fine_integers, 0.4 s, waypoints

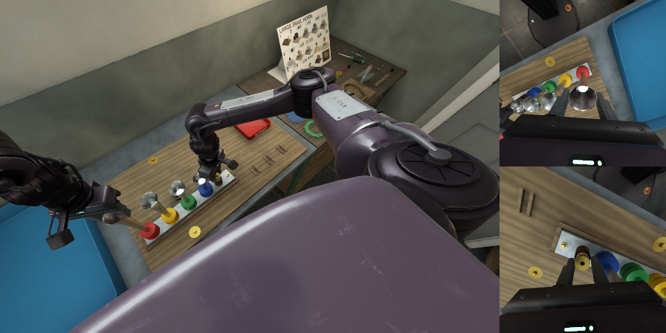R 461 -112 99, 0 0 -100, -60 80 0, 31. L 419 184 263, 0 0 -100, 36 93 0, 50. Camera 113 -36 752, 41 -28 -87, -55 -83 0
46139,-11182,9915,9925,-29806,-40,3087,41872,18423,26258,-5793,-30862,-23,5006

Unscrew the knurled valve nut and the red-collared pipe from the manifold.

46076,-11234,9948,21024,-23314,15,42,41806,18380,26293,5038,-30978,-13,4013
